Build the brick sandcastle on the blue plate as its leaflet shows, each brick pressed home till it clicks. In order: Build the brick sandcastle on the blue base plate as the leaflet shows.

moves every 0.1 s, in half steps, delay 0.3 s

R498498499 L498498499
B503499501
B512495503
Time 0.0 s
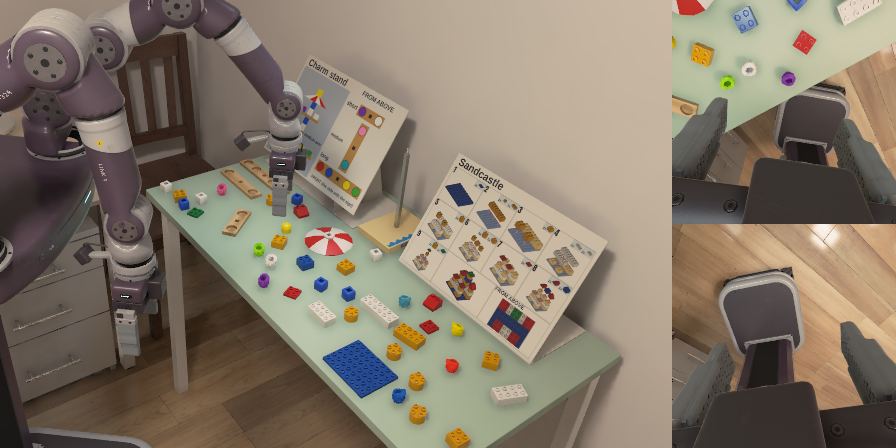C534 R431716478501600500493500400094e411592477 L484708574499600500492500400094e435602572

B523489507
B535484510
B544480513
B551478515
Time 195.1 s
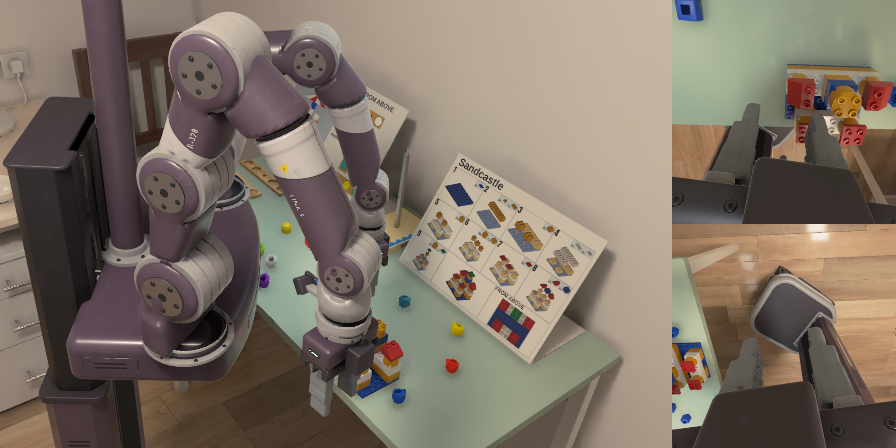C534 R511687419500600500431500428042e472575435 L524728531500600500546500411042e495608533

L429512606504522502500e471504568
L427514605504522502500e469506572
L426514604504522502500e463510571
L422512603504522502500e456512572
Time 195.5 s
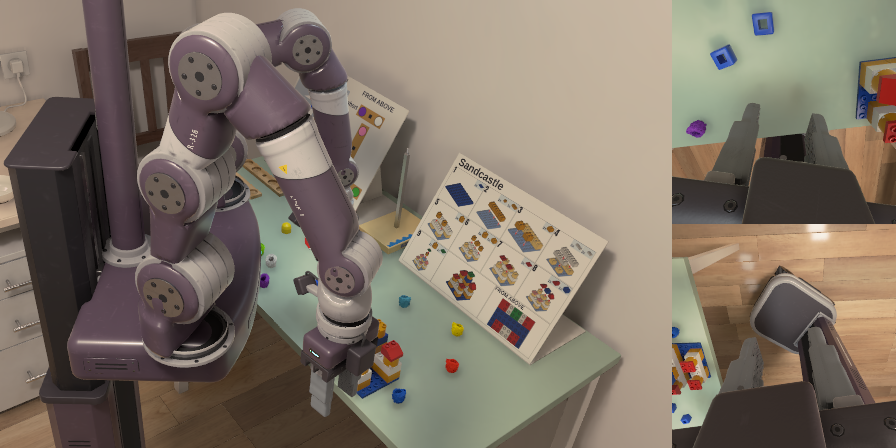C534 R511687419500600500431500428042e472575435 L510731553500600499530499405042e490608547

L420512602504522502500e450514570
L417512598504522502500e447516563
Re497500501 L414512597503522503500e442518559
L411512593503522503500
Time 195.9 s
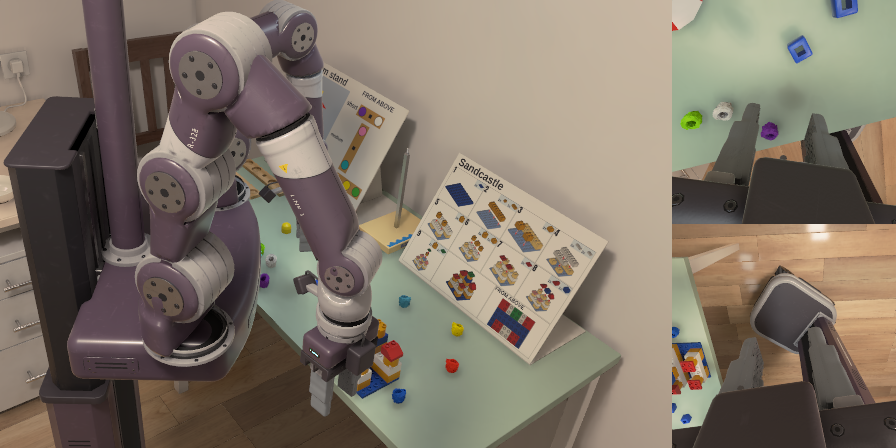C534 R511687419500600500431500428042e472575435 L495734575501600499514499401042e483610564

L410512591503522503500
L409512588503522503500
L406512585503522503500
L406512585503522503500
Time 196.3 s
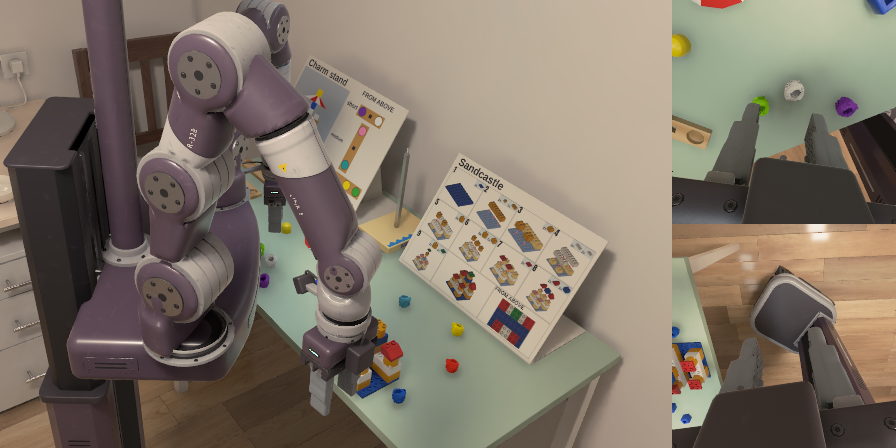C534 R511686419500600500431500428042e472575435 L478737595501600499497499400042e470613578

L406512585503522503500
L406512585503522503500
L406512585501522503500
L407512583501520503500
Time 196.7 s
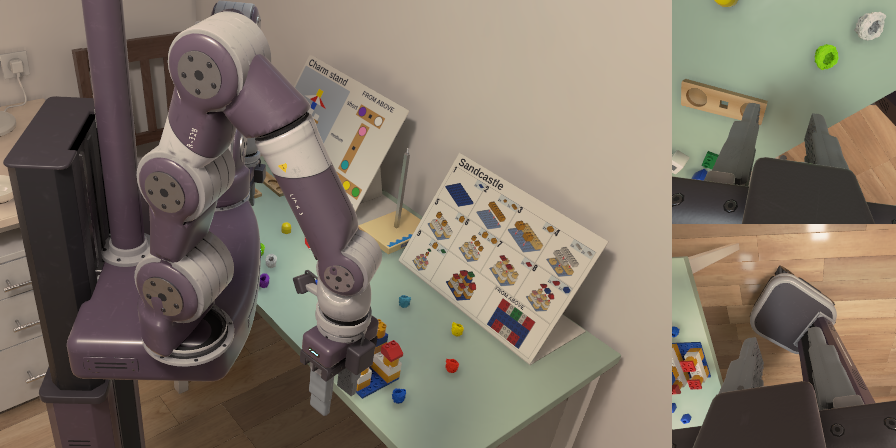C534 R511686419500600500431500428042e472575435 L459740614501600499481499402042e457619588

L410514580503520503500
L420518573504520502500
L444530551502518501500
L467540529501514503500
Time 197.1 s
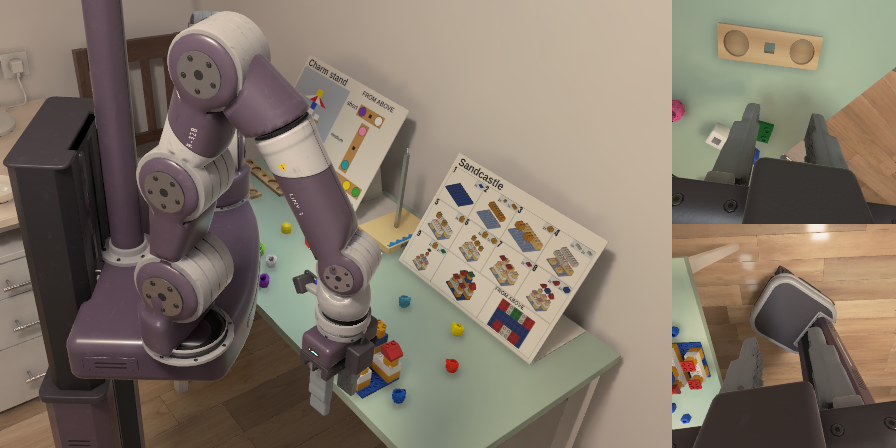C534 R511686419500600500431500428042e472575435 L440744632501600499465499406042e445628596

L486528511
L495510502
hold
hold
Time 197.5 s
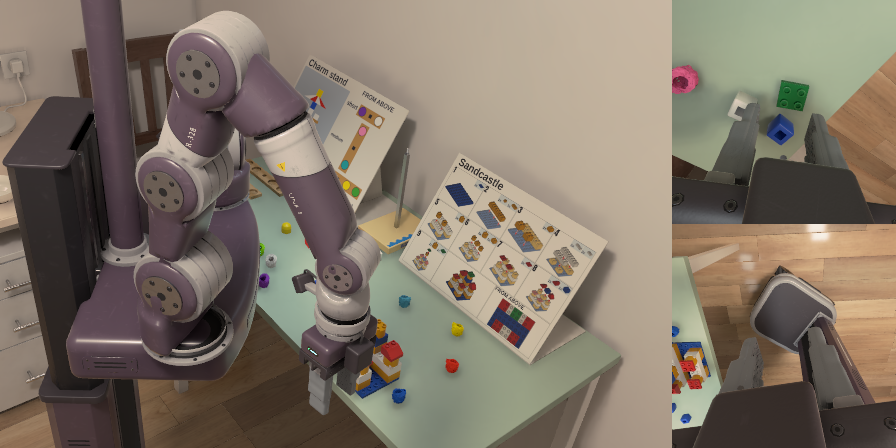C534 R511686420500600500431500428042e472575435 L428750644501600499453499412042e438639601

hold
hold
L503498499
hold
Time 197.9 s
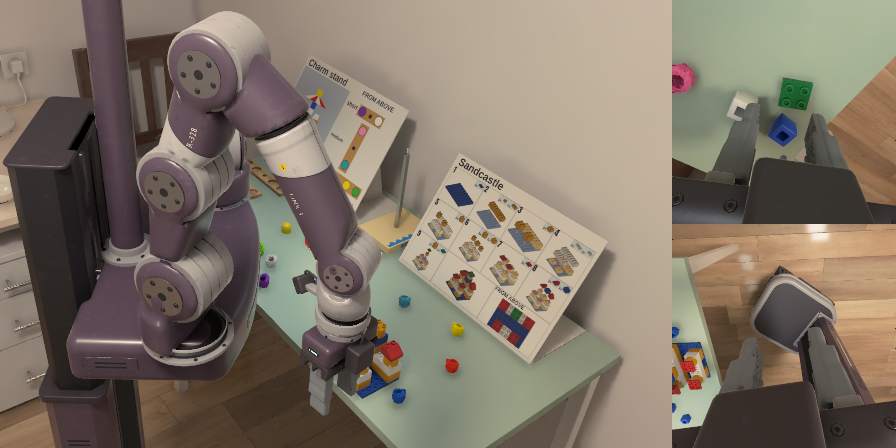C534 R511686419500600500431500428042e472575435 L427752644500600499453499412042e437641602

hold
hold
L500504485
L499512473501498498500
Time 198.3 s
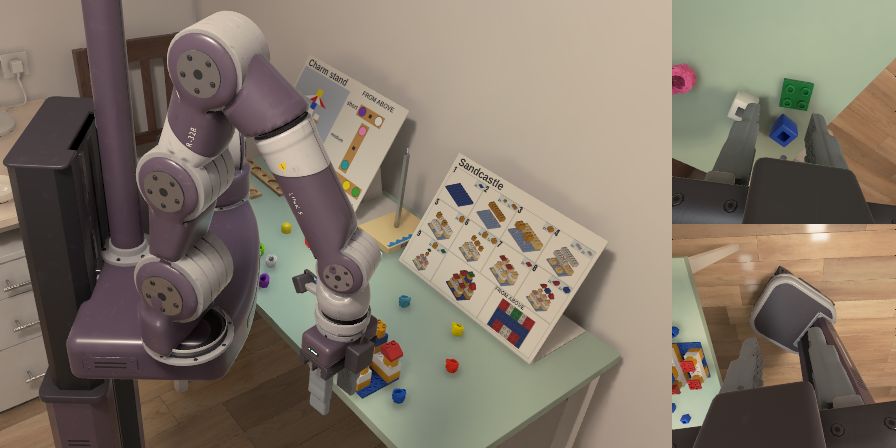C534 R511686420500600500431500428042e472575435 L427752645500600500453499412042e437640602

L498522479
L500532491
L501540498
L502540501
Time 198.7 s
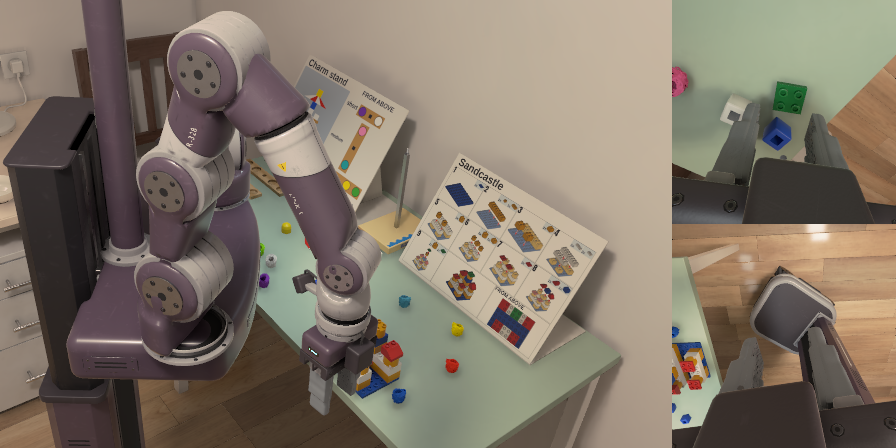C534 R511686419500600500431500428042e472575435 L427753642500600500453500412042e437640601

L501532498
L502520496
L502508496
hold
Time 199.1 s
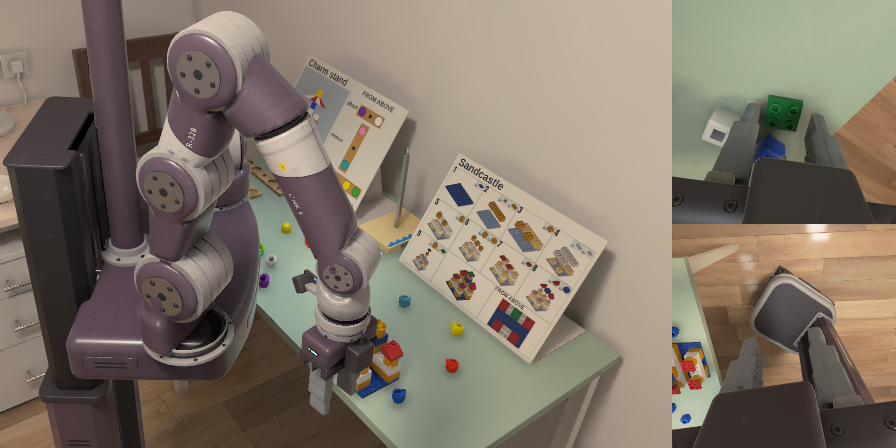C534 R511686420500600500431500428042e472575435 L427761641501600500453500412042e436647602

L500498500
L500498500502500501460
L501498498502500501460
L501498498500500500464
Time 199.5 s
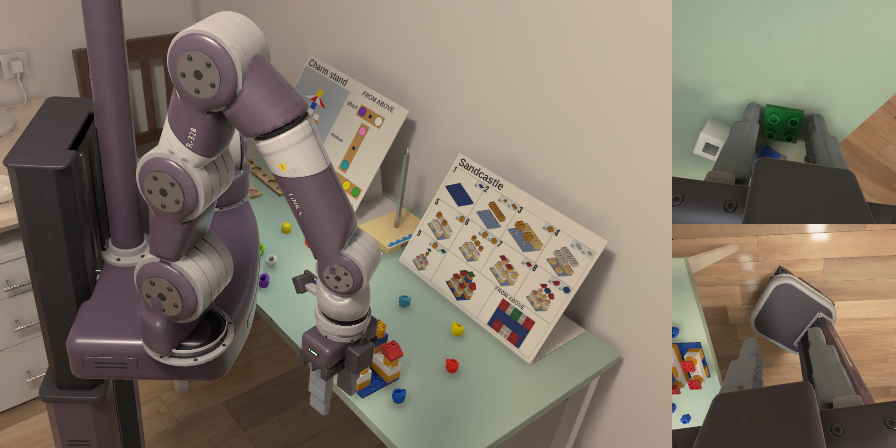C534 R511686419500600500431500428042e472575435 L427764641501600500453500412042e436650602

hold
L501494498
L501468498
L501442498
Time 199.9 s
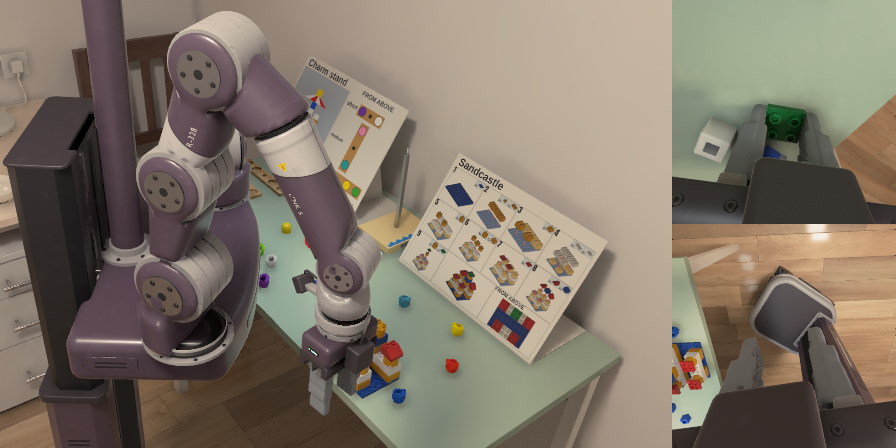C534 R511686419500600500431500428042e472575435 L427764641500600500453500412031e436650602

L499424497
L499422497
L501450498
L501482498
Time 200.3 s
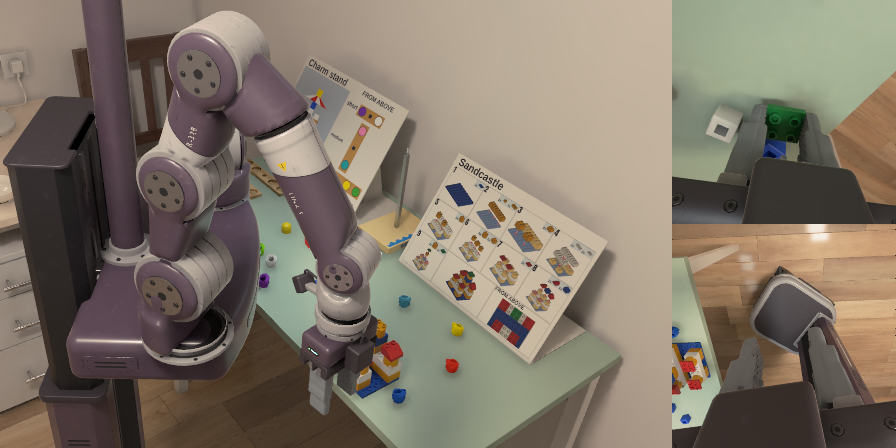C534 R511686420500600500431500428042e472575435 L427756641500600501453501412031e437644601

hold
L501498498
L505496494
L524484476500502500500
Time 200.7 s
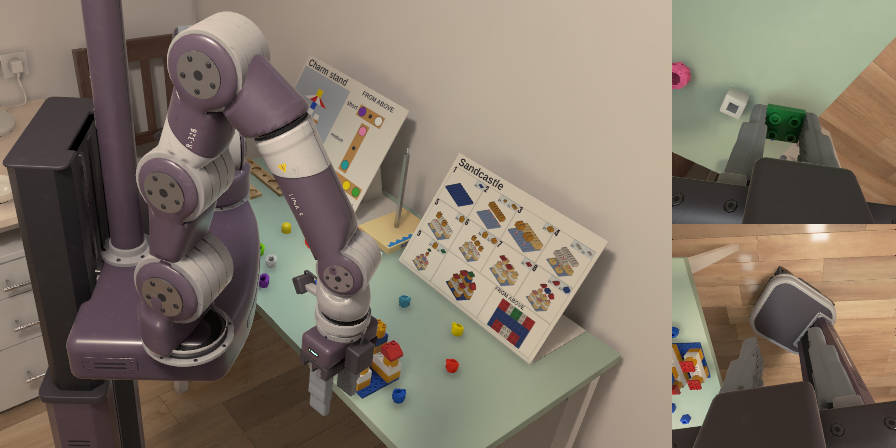C534 R511686419500600500431500428042e472575435 L427748641500600500453500412031e437635600

L549474456500506500500
L570474438500508500500
L586480423500508500500e550456463
L591484416498510499500e553460461
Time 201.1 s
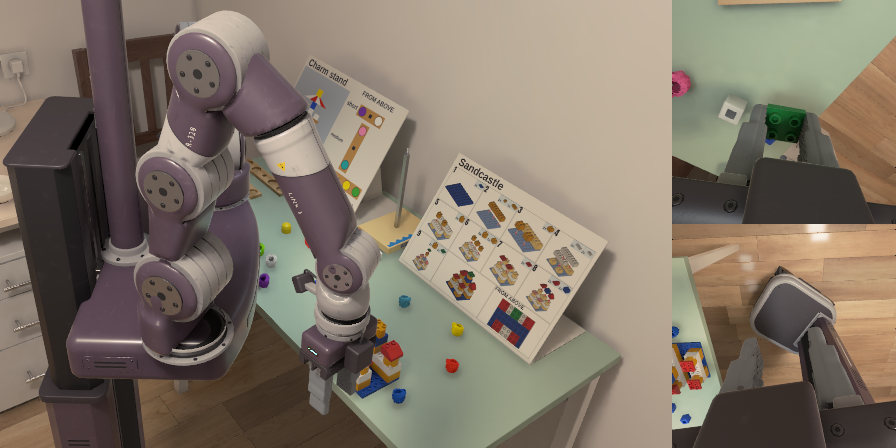C534 R511686420500600500431500428042e472575435 L430746638500600500452500412031e438633599

L592486415498510499500
L592486415499510497500
L592486415499508497500
L592486415497508497500
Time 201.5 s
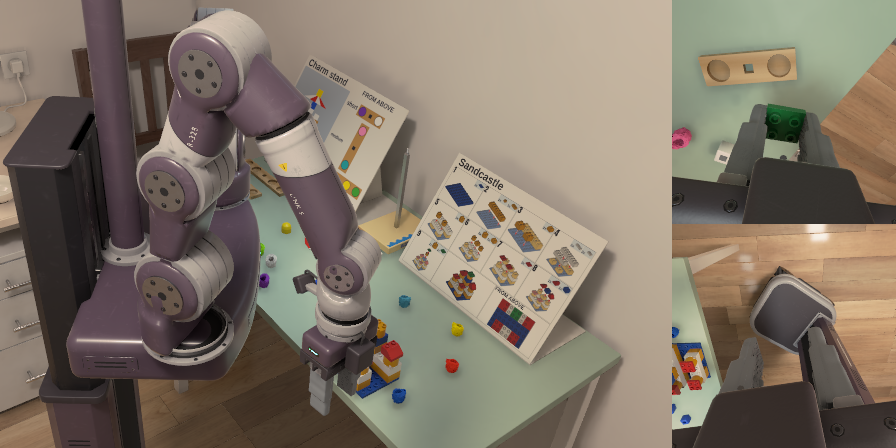C534 R511686419500600500431500428042e472575435 L448742622499600501447500415031e449623591

L593486413497510497500
L591484412498510499500
L589484411498510499500
L588486409497508497500
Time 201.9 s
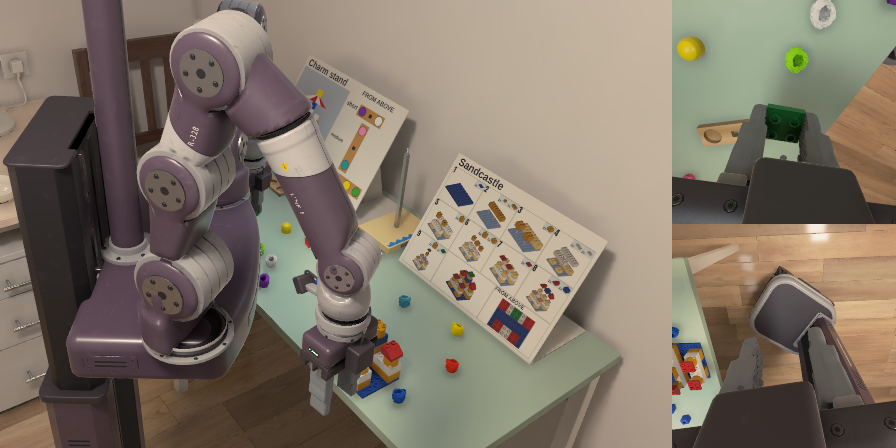C534 R511686419500600500431500428042e472574434 L467739604500600501441501419031e462616583

L585486405497508497500e557484438
L580486403498510499500e554486430
L579484400498510499500
L578484397497510497500
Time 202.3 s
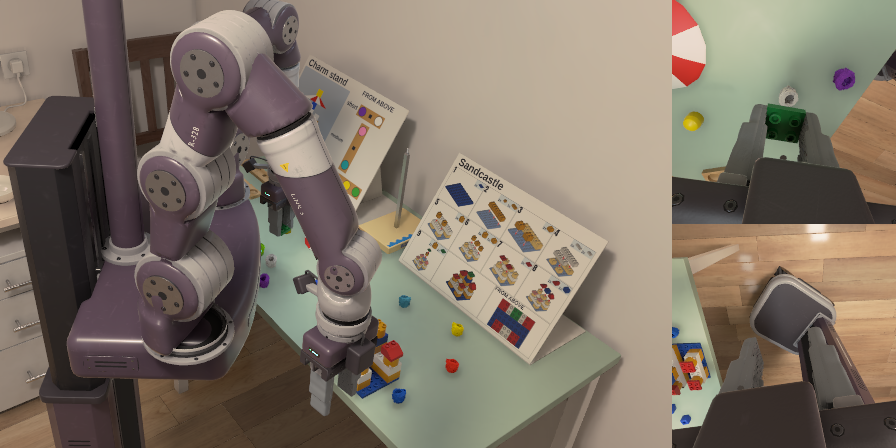C534 R511687419500600500431500428042e472574434 L486736585500600501436501423031e476611573

L574486396496510498500
L571486394496508498500
L572484392496508498500
L570484391496508498500
